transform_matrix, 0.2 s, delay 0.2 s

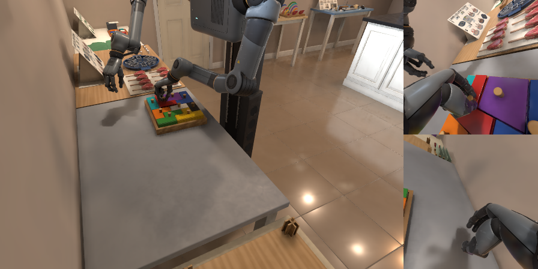R 453 -302 164, 1 0 -100, 87 49 1, 32, tips 17 23 124, 26 70 125, 6 71 124, -13 41 67. L 253 -208 77, 6 -3 -100, -54 84 -6, 5, tips 17 -37 123, 25 -58 124, 6 -58 124, -14 -43 56. Base. Camera 801 772 674, -50 -62 -61, -77 63 0
right matrix: -0.495 0.869 0.005 0.453 0.869 0.495 0.004 -0.302 0.001 0.007 -1.000 0.164; gripper: 0.032; thumb: 0.017 0.023 0.124; index: 0.026 0.070 0.125; middle: 0.006 0.071 0.124; ring: -0.013 0.041 0.067
left matrix: -0.837 -0.544 0.060 0.253 -0.546 0.837 -0.028 -0.208 -0.035 -0.056 -0.998 0.077; gripper: 0.005; thumb: 0.017 -0.037 0.123; index: 0.025 -0.058 0.124; middle: 0.006 -0.058 0.124; ring: -0.014 -0.043 0.056
base: 0.000 0.000 0.000

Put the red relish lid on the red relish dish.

right matrix: -0.495 0.869 0.005 0.452 0.869 0.495 0.004 -0.302 0.001 0.007 -1.000 0.164; thumb: 0.016 0.022 0.123; middle: 0.006 0.072 0.124; ring: -0.013 0.041 0.066
left matrix: -0.837 -0.544 0.059 0.254 -0.546 0.837 -0.029 -0.207 -0.034 -0.057 -0.998 0.070; gripper: 0.000; thumb: 0.019 -0.050 0.118; index: 0.024 -0.053 0.122; middle: 0.006 -0.050 0.121; ring: -0.013 -0.043 0.057
